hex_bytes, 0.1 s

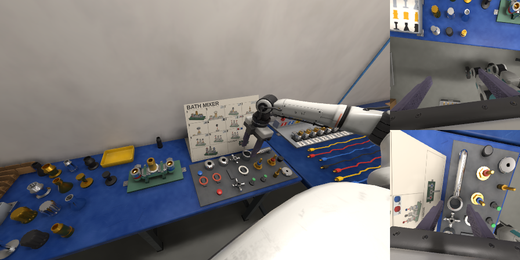R 273 502 443, 0 100 0, 29 0 -96, 64. L -436 265 -48, 0 100 0, 87 0 50, 128. Base. Head -30 40. Camera 577, 0 64 77, 100 0 0

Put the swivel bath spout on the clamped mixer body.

8008008008008008007F7800800800800800800000800800800800800
